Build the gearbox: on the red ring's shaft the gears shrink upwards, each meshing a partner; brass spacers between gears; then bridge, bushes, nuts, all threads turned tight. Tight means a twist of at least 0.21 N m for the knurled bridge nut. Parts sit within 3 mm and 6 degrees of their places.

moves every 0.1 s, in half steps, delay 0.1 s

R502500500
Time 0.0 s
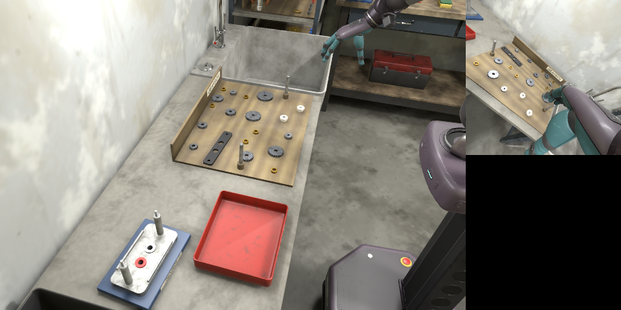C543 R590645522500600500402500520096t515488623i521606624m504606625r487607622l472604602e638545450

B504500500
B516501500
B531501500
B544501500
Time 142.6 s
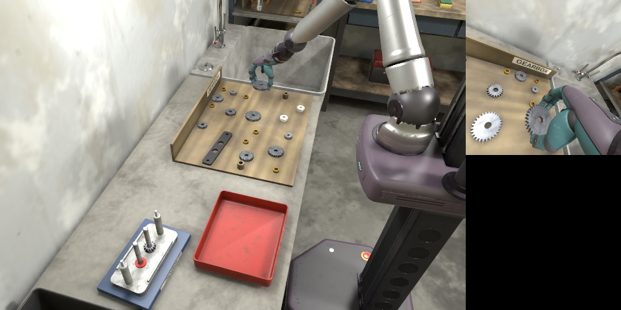C543 R526682544499600501427499569054t515511624i523580625m506580625r490542556l478542551e589561487

R451454389500482500500
R451456387500482500500
R451458387500480500500
R449462387498480500500
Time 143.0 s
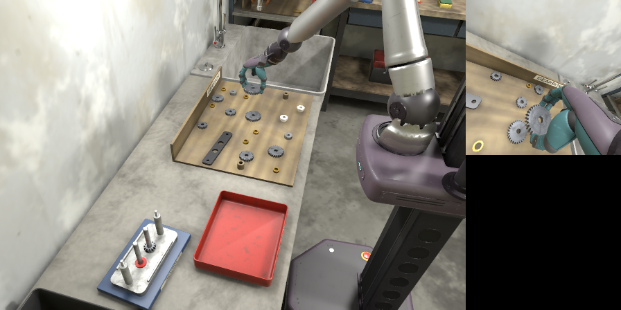C543 R516674524499600501420498560054t515511624i523580625m506580625r490542556l478542551e587554474

R449464389498482500500
R449464389498482500500
R449466387500482500500
R449466387500480500500
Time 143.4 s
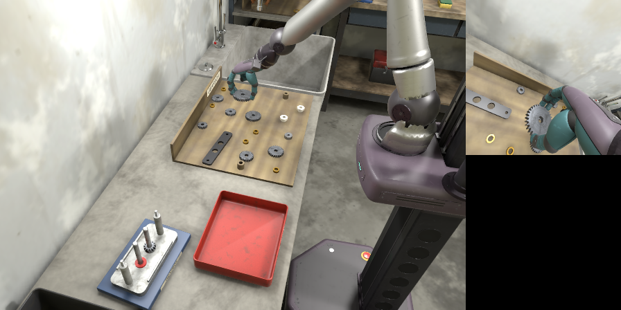C543 R507667503499600500414499550054t515511624i523580625m506580625r490542556l478542551e584550462

R449468387500480500500
R449468387500482500500t500517498m501492498r500501500e491490452
R449470387500482500500e491492454
R449470387500482500500
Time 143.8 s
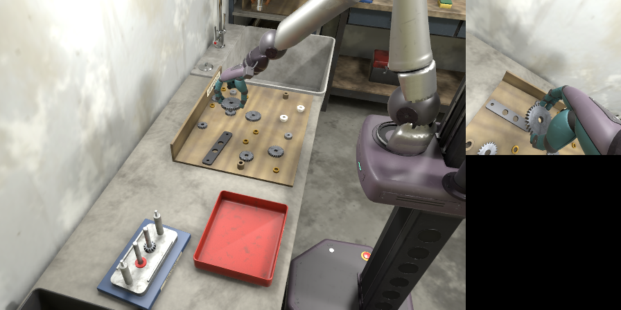C543 R497662483499600501408499540054t514511624i524580625m507580625r490542556l478542551e583548452

R449472387498480500500
R447472387498480500500
R446474385498480500500
R448476385500482502500
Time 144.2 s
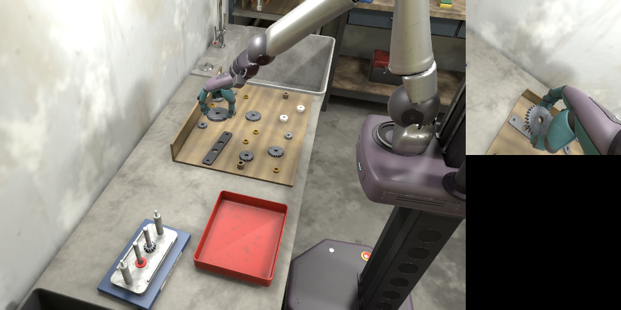C543 R487657462499600500404499528054t514511624i524580625m507580625r490543556l478542551e580548446

R448476385500482502500
R449476387500480502500
R449478387500480500500
R449478387500480500500
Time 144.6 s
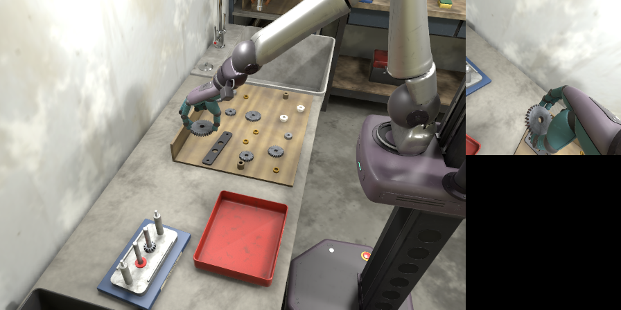C543 R477653441499600500401499516054t514511624i524580625m507581625r490543556l478542551e576549440

R449480387498482500500
R449480387498482500500
R449484387498482500500
R449484387500480502500
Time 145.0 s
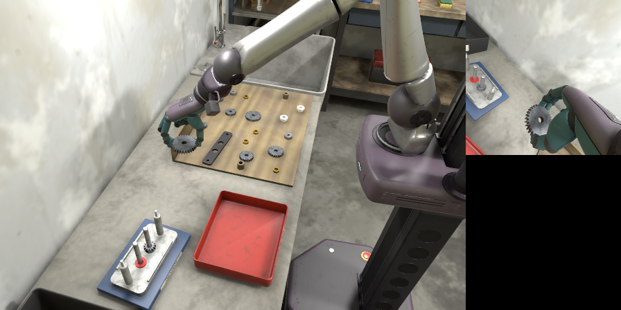C543 R467650420500600500400500505054t514511624i524580625m507581625r490543556l478542551e568553435

R449486387500480502500
R448488385500480502500t502517498m499491498
R449492387500480500500
R449496389500482500500
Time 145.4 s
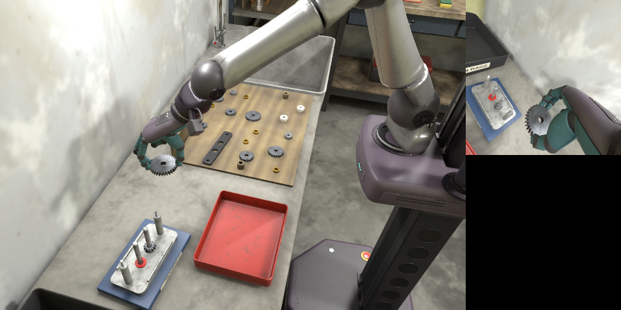C543 R457649399499600500400499492054t514511624i524580625m506580625r490543556l478542551e559559430

R451500395498482502500
R456506405498484502500
R465512420
R472518436500494500500
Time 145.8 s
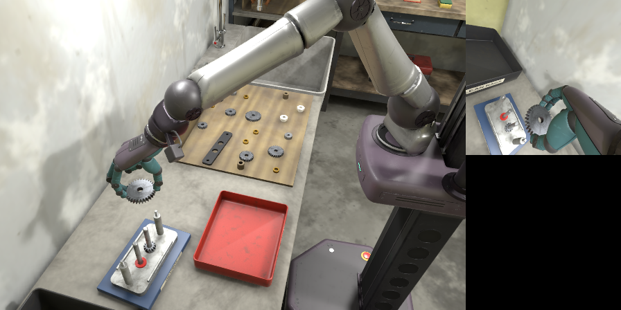C543 R448650380499600500402499481054t515511624i524580625m506580625r490543556l478542551e550568423

R481524457
R488524475
R497516488498500502500
hold
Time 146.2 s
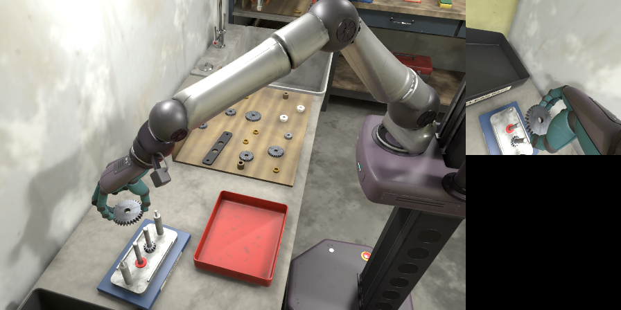C543 R444654372500600500402500480054t515511624i524580625m506580625r490543556l478542551e546573419

hold
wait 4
R504496504
R504496506
hold
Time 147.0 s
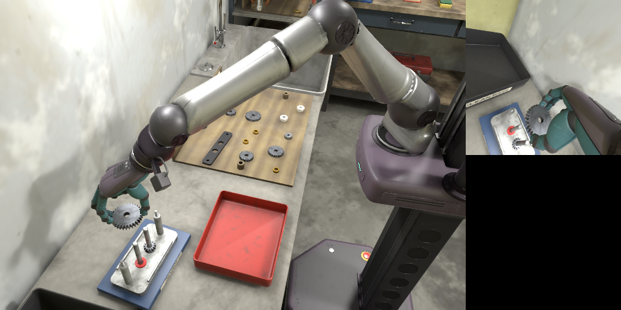C543 R444655372499600499402499480054t515511624i524580625m506580625r490543556l478542551e546573419

hold
hold
R502520498
R504542496e484520493
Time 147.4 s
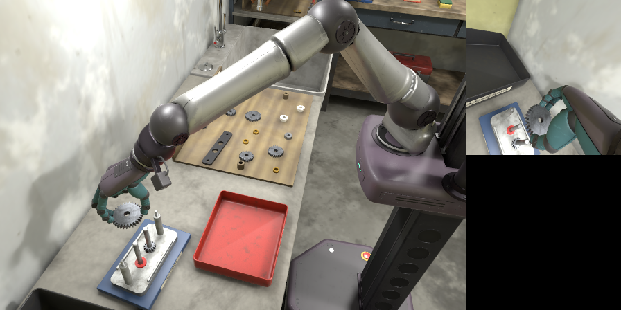C543 R444655372499600499402499480054t515511624i524580625m506580625r490543556l478542551e546573419

R504558494e481526489
R504558494500500500500e481528487
R504558494e483528483
R504556496e483528483
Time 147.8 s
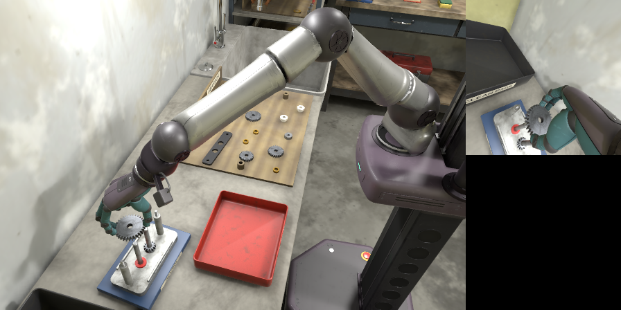C543 R445667371499600500402499480054t515511624i524580625m506580625r490543556l478542551e543577417

R504546498e487522487
R504532502e489518491
R502522504e492514495
R502516504e494512494
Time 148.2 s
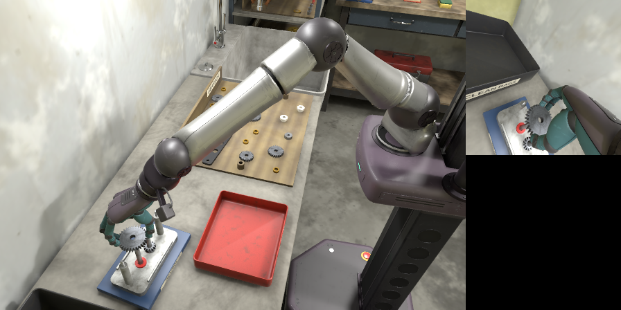C543 R445674370499600500402499480054t515511624i524580625m506580625r490543556l478542551e541581415

R502514502e494510494
R504512500e494510494
R504510500e494510496
R504512502t500517498i499491499
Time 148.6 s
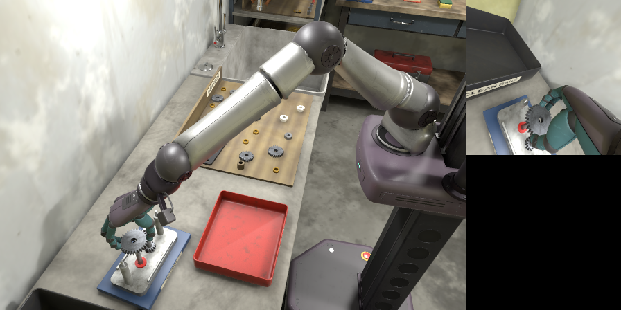C543 R445677370499600500402499480054t515511624i524580625m506580625r490543556l478542551e541582414

R504520502
R504532502
R502544502
R502550502
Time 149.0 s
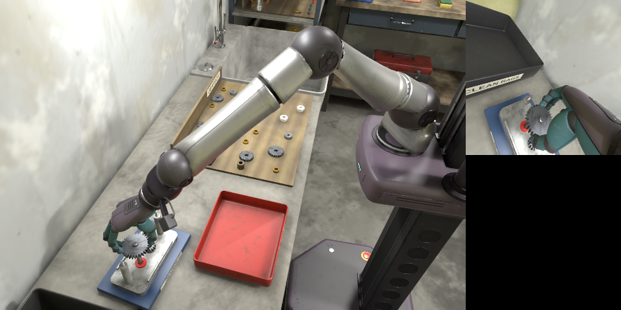C543 R445683370499600500402499480054t514511624i523580625m506580625r490543556l478542551e539585413

R502550502
R502548502
R502542502
R504534502
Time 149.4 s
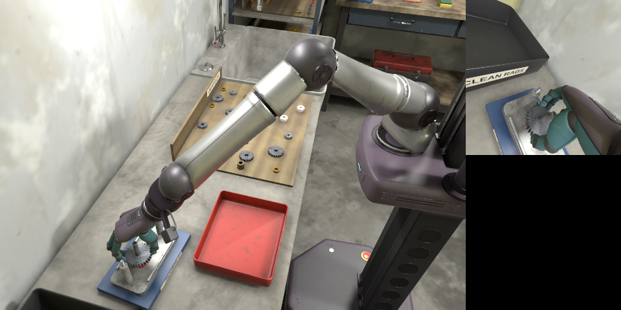C543 R445693370499600500402499480054t514511624i523580625m506580625r490543556l478542551e537590411

R504522502
R502514502
R502510502
hold
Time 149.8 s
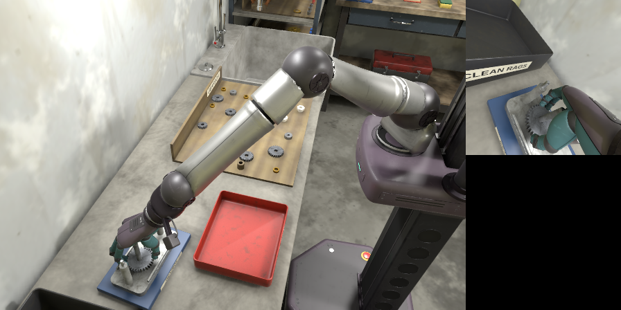C543 R445697370499600500402499480054t514511624i523580625m506580625r490543556l478542551e536592409

R502500502
hold
hold
Rt500509500i500496500m500496500
Rt500499500i500499500m500499500
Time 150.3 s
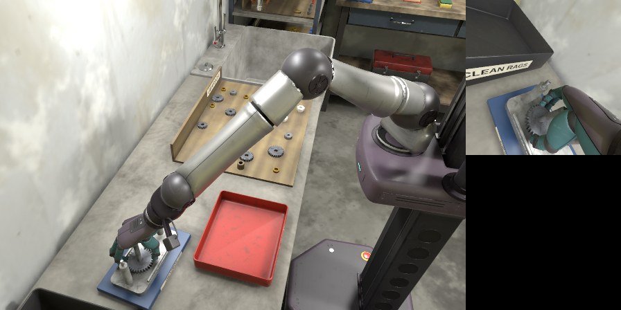C543 R445697370499600500402499480055t514511624i524580625m506581625r490543556l478542551e536592409

Rt500498500i500502500m500502500
R502494502t500497500i500504500m500504500
R502488502t500496500i500507500m500506500r500499502l500499501
R504480502t501497500i500505500r500497503l501497503
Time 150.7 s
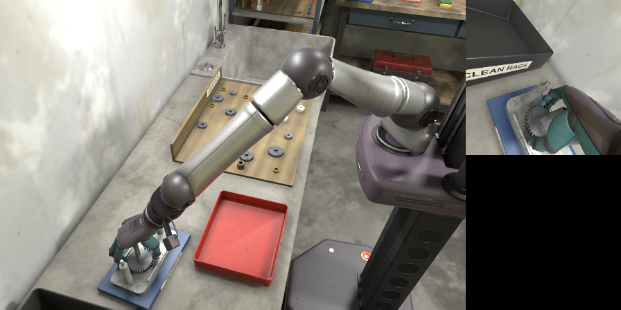C543 R445696370499600499402499480063t514507624i524584625m506585625r490542557l478542551e536592409

R504464502t501499500r500498506l500499504
R504446502t501501500l500499503
R502428502r500500503l500501504
R502414500r500500502
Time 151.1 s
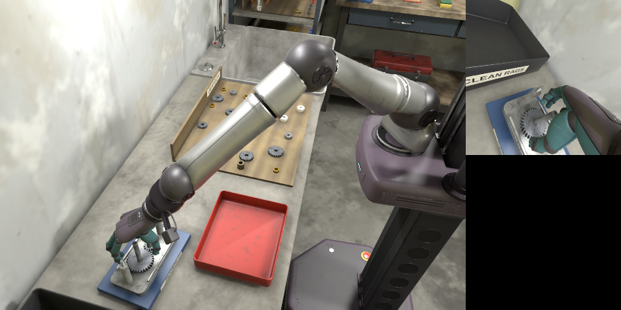C543 R445688370499600500402499480066t515506624i524587625m506587625r490540562l478540556e538587411

R502408500r500500502l501500502
R502410502r500500502
R504438502r500500502l500500501
Rr500500502l500500501
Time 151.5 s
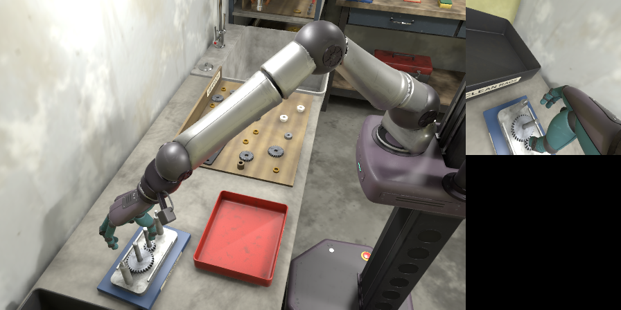C543 R445673370499600500402499480066t515506624i524587625m506587625r490540565l478540558e542580415

R504492502
hold
Rl501499501
hold
Rt500498500i499503500m500495499
Rt500492501i496509501m499478490
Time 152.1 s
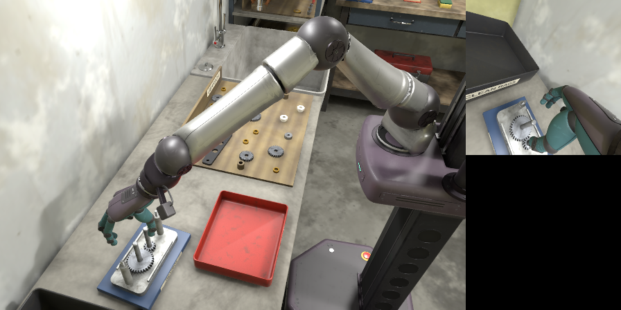C543 R445672370499600500402499480066t515506624i524587625m506587625r490540566l479539560e542579415

Rt500486500i494515500m499464472
Rt500485498i493514498m500466460
Rt500490498m502481463
hold
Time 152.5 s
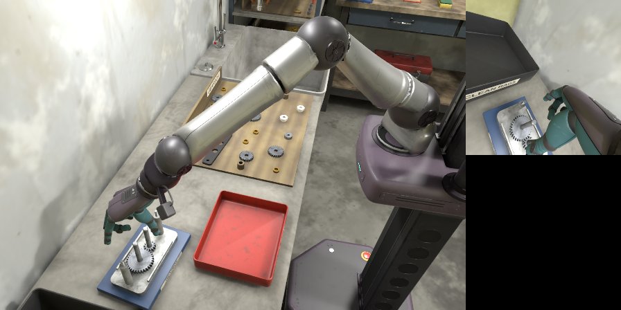C543 R445672370499600500402499480069t515491624i516604624m506546589r490540566l479539560e542579415

hold
Rm500500497
R502496502t501505501i500495501
R507484508t501511501i500489501
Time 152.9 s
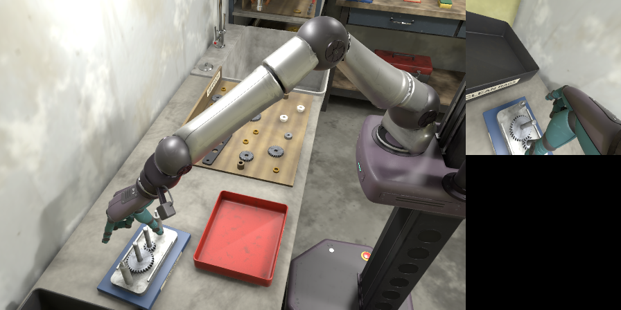C543 R445672370499600500402499480070t515489623i515603624m506544575r490540566l479539560e542579415

R511472517t500514501i500486501
R523468539t500512497i500487493
R534472558498500500500t500511491i500487486
R545480581t501512483i501489484
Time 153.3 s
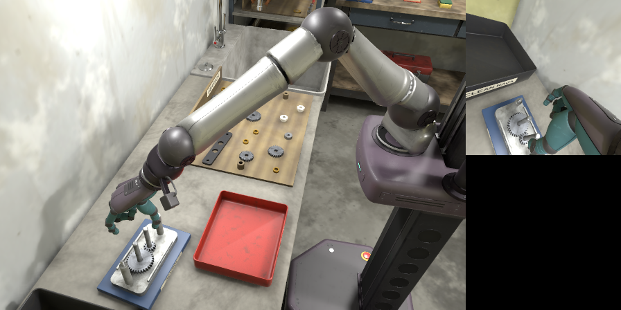C543 R448668376499600499402499480042t516507621i515583618m506544574r490540566l479539560e545574419

R554486597496498498500t500509486i501490490
R561496606496498498500t500511491i501491496
R565502612494498498500t499501500i500501500
R566508614496498498500t500505498i500497498m500500498r500500498l500500498
